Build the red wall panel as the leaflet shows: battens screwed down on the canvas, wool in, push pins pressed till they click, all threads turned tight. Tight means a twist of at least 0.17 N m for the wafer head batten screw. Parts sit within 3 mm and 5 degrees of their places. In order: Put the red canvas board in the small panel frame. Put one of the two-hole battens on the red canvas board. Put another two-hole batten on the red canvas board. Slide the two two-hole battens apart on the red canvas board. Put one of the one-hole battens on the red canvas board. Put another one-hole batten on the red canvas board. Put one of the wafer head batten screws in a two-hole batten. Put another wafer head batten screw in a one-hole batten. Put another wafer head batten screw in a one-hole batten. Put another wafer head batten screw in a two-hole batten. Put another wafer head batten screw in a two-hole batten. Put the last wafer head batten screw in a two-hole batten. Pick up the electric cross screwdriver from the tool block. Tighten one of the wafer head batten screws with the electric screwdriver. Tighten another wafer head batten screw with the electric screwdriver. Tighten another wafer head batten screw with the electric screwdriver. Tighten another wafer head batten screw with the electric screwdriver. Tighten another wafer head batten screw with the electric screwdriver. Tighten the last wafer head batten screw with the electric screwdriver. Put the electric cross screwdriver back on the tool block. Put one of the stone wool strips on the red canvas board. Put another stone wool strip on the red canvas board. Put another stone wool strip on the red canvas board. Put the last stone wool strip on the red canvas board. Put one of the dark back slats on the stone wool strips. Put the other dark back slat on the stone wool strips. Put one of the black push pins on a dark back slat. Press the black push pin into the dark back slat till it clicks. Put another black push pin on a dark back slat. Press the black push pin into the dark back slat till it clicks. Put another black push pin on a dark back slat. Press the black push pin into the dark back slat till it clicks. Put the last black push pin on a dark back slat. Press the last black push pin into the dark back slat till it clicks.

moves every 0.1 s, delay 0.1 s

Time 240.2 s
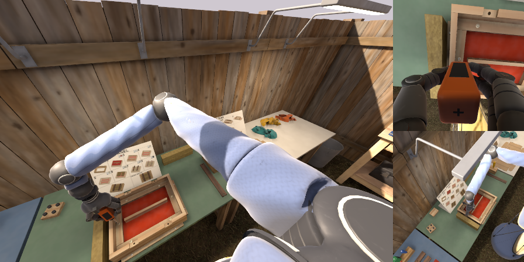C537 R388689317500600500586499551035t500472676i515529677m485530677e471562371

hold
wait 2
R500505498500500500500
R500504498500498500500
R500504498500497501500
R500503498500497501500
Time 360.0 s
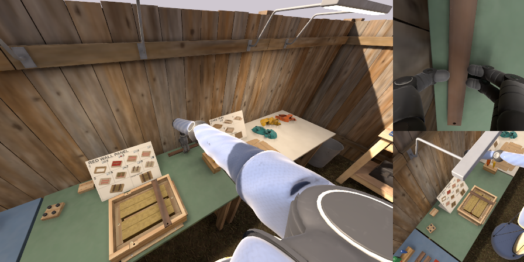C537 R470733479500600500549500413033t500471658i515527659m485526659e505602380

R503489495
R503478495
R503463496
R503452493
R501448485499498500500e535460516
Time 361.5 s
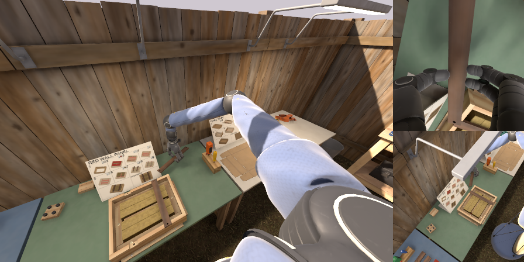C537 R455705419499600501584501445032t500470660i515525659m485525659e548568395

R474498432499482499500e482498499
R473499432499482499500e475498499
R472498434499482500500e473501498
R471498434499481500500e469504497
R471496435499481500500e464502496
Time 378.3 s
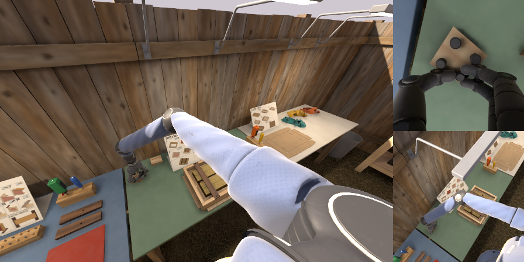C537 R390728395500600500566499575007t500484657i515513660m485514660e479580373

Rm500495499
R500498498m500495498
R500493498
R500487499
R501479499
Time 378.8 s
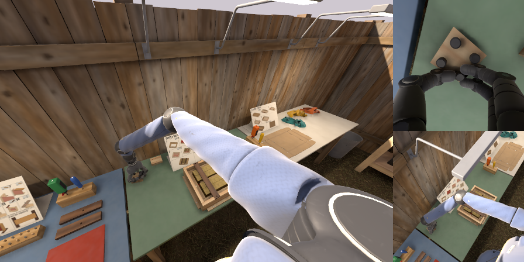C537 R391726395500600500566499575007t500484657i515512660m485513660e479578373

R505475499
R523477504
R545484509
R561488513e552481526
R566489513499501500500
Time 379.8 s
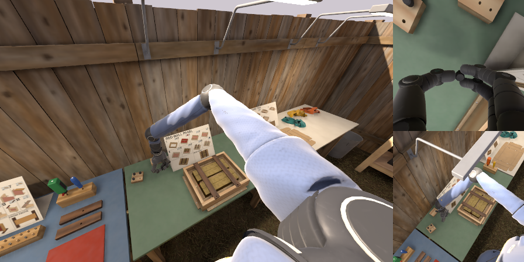C537 R445711407500600501566500575007t500484657i515512660m485513660e528559393

R567488513
R567489513
R566489513t500504499i500496498e555485501
R564489513
R561489512
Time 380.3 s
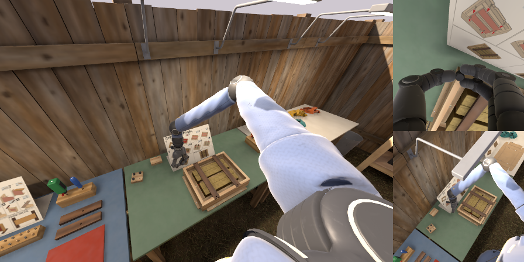C537 R476706414499600501566500575007t500484658i515512660m485513660e559550395

R554491510e555506494
R546492509e548509494
R534496505e531506495
R522497505e522506496
R512505500e515518497
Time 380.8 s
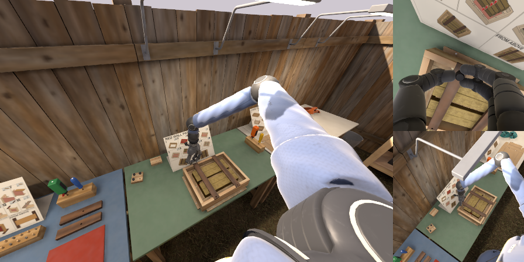C537 R497704419500600500566500575007t500484658i515512660m485513660e580552392

R504504500e508515499
R501502499e502509500
hold
hold
hold
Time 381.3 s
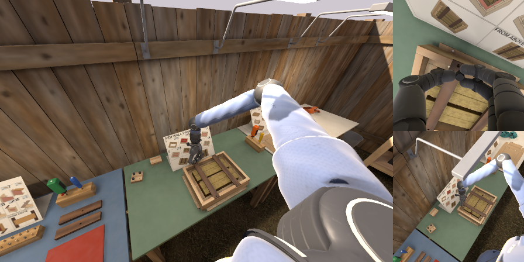C537 R499704419500600500566500575007t500484658i515512660m485513660e583554392

hold
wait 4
R497503500
R495506500
R495507500
R497505500
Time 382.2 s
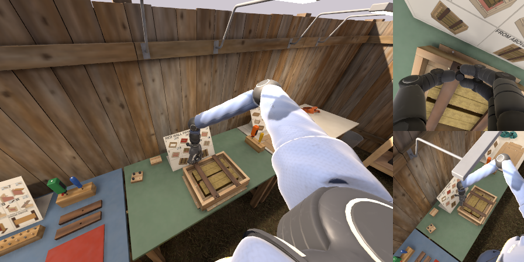C537 R498707419500600500566500575007t500484658i515512660m485513660e581556392

R499504499
R500504499
R500505498
R500505498
R500505498
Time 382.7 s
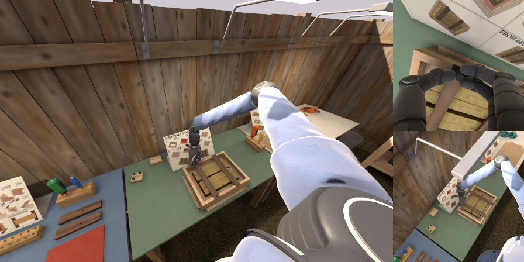C537 R497710419500600500566500575007t500484658i515512660m485513660e580558392

R500505498
hold
hold
hold
Rt500502499i500498499m500497499
Rt500499500i500499500m500499500
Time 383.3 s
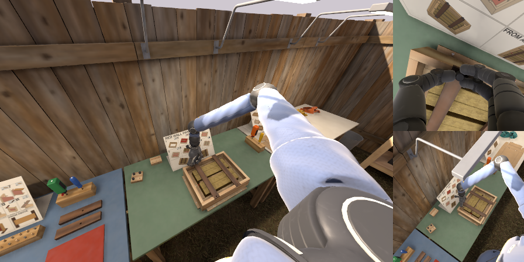C537 R498712419500600500566500575006t500484658i515512659m485513660e580559392

Rt500498500i500502500m500502500
Rt500497500i500503500m500503500
Rt500497500i500505500m500504500
Rt500497500m500504500
Rt500499500i500503500m500504500
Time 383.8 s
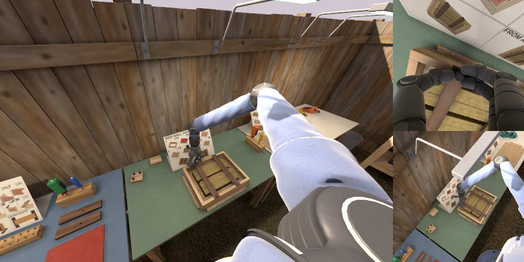C537 R498712419500600500566500575013t500480658i515515660m485516660e580559392

Ri500503500
hold
hold
R500494499
R500487499
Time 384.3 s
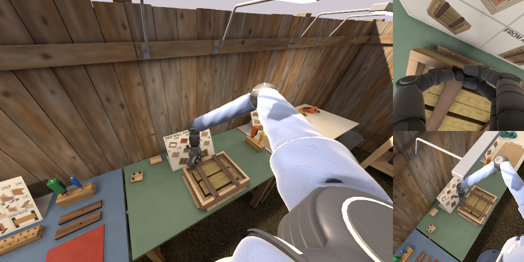C537 R498711419500600500566500575017t500479658i515519660m485519660e580559392

R502483501
R507483506
R510488509
R510496509
R506504505
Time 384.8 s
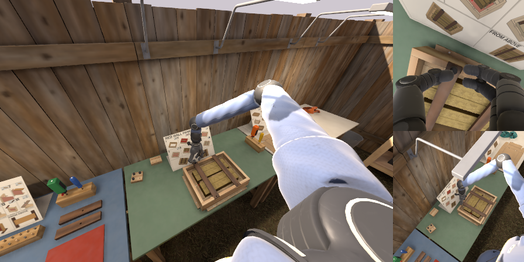C537 R501706423500600500566500575017t500479658i515519660m485519660e584555392

R502506501
R500506499
R499506499
R500507498t500499501
R500508498t500498503
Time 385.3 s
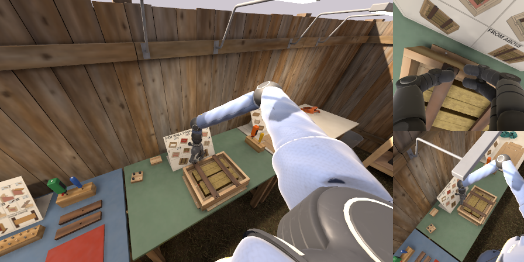C537 R501709424500600500566500575016t500481656i515519660m485519660e583557392

R501508499t500497504
Rt500496505
hold
Rt500496505
Rt500496505
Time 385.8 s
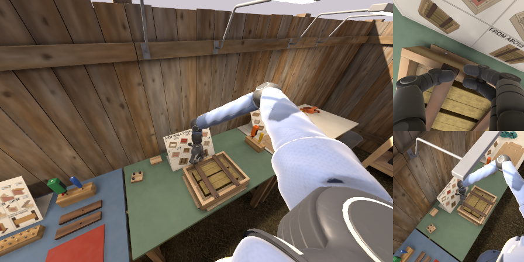C537 R501710424500600500566501575016t500480657i515519660m485519660e583558392

R500498498t500492505i500504500m500503500
R500490498t500491505
R492483497t500492504e495491502
R479479493500502500500t500498500e487490503
R461484489500505500500t500503497
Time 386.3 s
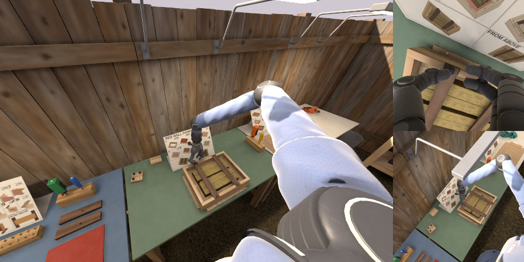C537 R498705422499600500567500574028t500472662i515523660m485522660e581555392

R445496484500508499500
R433504482500509499500t500503498
R431507482501509500500
R430508482501509500500e441516503
R432507482500509500500e438517501
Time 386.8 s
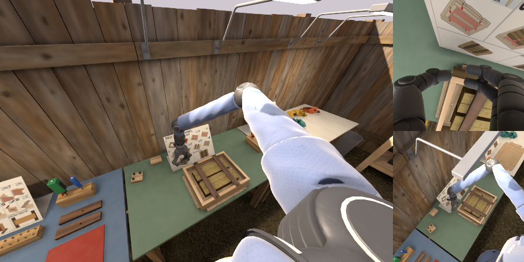C537 R466707414500600500578500563024t500476659i515523660m485522660e554561395

R432506481500509500500e441517497
R433506481501509501500e441519495
R431506482501509501500e440517491
R433508482501509500500e438520488
R431506482501509500500
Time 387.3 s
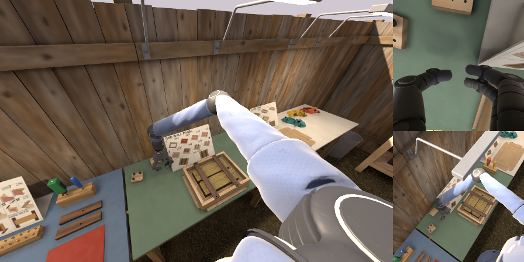C537 R426712404501600500588499547024t500476659i515523660m485522660e522569392

R432507481500509500500
R432505482501509501500
R434507482501508501500
R439506483501508501500
R447505485501507501500
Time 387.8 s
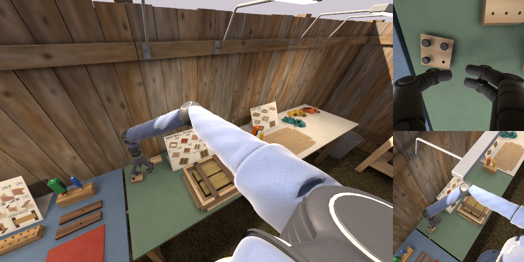C537 R396715396501600499594500534024t500476659i515523660m485522660e491579380

R457503488501506501500
R469502492501504500500
R480501494501502500500
R487500495501502501500
R493499498
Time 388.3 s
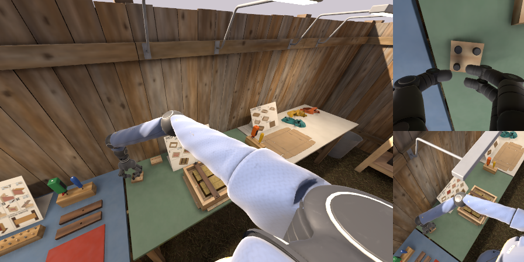C537 R380717392500600500596500527024t500476659i515523660m485522660e476583370

hold
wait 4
R500499498
hold
hold
hold
